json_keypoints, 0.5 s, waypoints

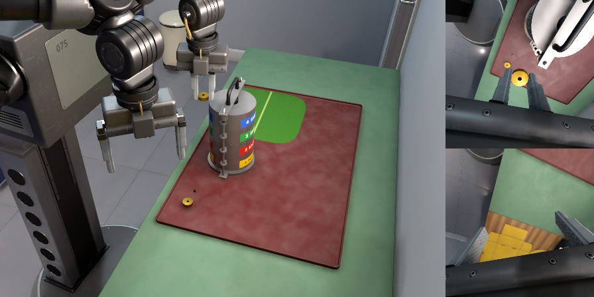R 440 -241 361, 0 0 -100, 76 65 0, 110. L 395 80 288, -1 0 -100, 95 32 0, 25. Base. Camera 788 -718 867, -30 70 -64, 92 40 1
{"right": {"points": [439.8, -241.4, 481.1, 390.7, -283.4, 360.9, 489.8, -199.3, 361.3]}, "left": {"points": [395.2, 80.0, 407.6, 416.1, 87.4, 287.5, 373.1, 73.0, 287.7]}, "base": [0.0, 0.0, 0.000]}

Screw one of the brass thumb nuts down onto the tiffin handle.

{"right": {"points": [440.1, -240.4, 481.3, 391.0, -282.6, 361.2, 490.1, -198.4, 361.5]}, "left": {"points": [414.2, 217.7, 431.7, 420.2, 225.3, 311.6, 407.3, 210.0, 311.7]}}
